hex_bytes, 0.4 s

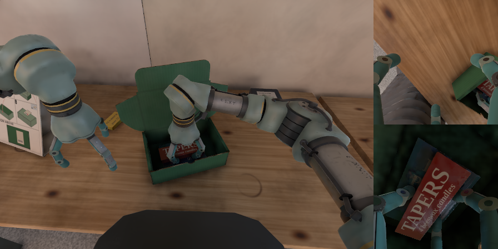R -8 491 359, 0 100 0, 28 0 -96, 61, tips 0 -45 147, 29 19 146, -30 19 146. L -238 375 274, 0 100 0, 7 0 100, 122, tips 0 68 147, 59 -34 147, -60 -35 147. Base. Head 2 45. Camera 522, 0 70 71, 100 0 0

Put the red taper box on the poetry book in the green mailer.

7FF7FD5B18008008005DB80077C8018BE85F8027588518019E8785817801804D5954780079680278484580387B84E802800800800800800
